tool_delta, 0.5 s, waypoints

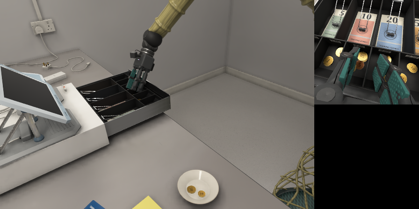R -136 445 874, -42 78 -47, -54 20 82, 40. Camera 527, -4 53 85, 100 8 0

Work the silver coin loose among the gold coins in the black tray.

R510506488500504500501
